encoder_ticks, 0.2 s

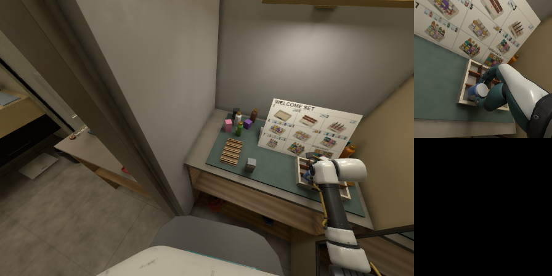R joints 7 30 102 13 -76 31, 472 -421 114, -1 1 -100, 91 -42 -1, 37, tips 15 20 124, 24 71 125, 7 72 125, -10 42 56, -22 42 51. Torso joints 436. Base. Camera 69 10 717, 65 13 -75, 20 -98 0
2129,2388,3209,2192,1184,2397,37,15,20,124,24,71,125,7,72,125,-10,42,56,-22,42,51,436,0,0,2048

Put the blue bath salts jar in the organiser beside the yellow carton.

2126,2382,3203,2184,1194,2389,22,16,31,123,23,66,124,6,66,123,-11,43,56,-21,41,52,436,0,0,2048
